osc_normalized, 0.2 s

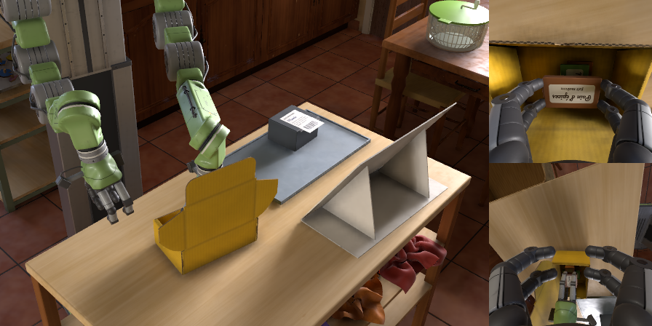R 590 -228 191, 12 14 -98, -99 2 -12, 40, tips 19 -28 131, 18 28 131, -18 28 131, -18 -28 131. L 616 4 67, -1 0 -100, 0 100 0, 85, tips 19 53 147, 18 -48 147, -18 -48 147, -18 53 147. Base. Camera 1579 -599 1068, -66 48 -59, 57 82 3

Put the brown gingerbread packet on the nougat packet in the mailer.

[0.000, 0.000, 0.000, 0.000, 0.000, 0.000, 0.37, 0.000, 0.000, 0.000, 0.000, 0.000, 0.000, 0.000, 0.000, 0.000, 0.000, 0.000, 0.000, -0.002, -0.002, -0.049, 0.000, 0.000, 0.000, -0.11, 0.000, 0.000, 0.000, 0.000, 0.000, 0.000, 0.000, 0.000, 0.000, 0.000, 0.000, 0.000, 0.000, 0.000, 0.000]
